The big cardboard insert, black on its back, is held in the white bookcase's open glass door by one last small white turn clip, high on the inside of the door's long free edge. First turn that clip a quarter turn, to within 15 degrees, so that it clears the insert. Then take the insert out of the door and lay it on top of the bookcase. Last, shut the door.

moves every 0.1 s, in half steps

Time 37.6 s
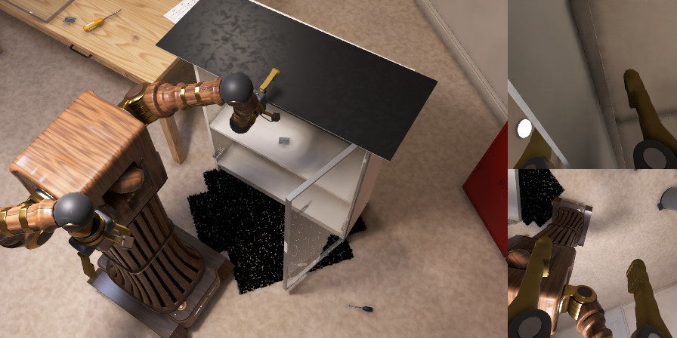C560 R402760351500600500445500417100e325725354 L500837539556500583500600500080e466765474

L527498552e510512525
L527500549
L527498545
L522500538
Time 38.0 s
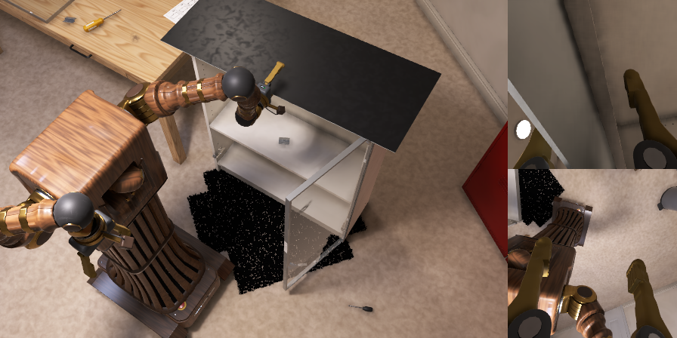C560 R402760351500600500445500417100e325725354 L504837546556500583500600500080e468766479

L520498535
L513498525
hold
hold
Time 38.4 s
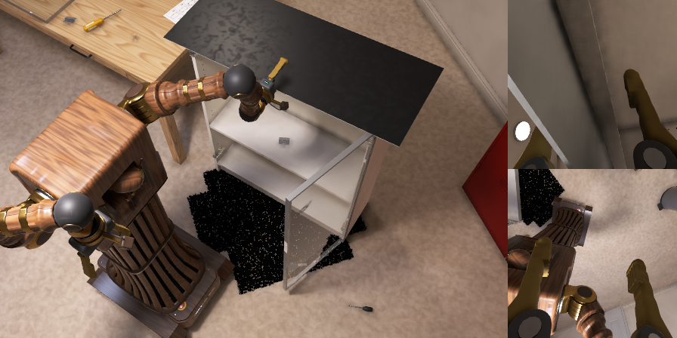C560 R402760351500600500445500417100e325725354 L507837550556500583500600500080e468766482

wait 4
L496500505
hold
hold
hold
L482498478
L467498450
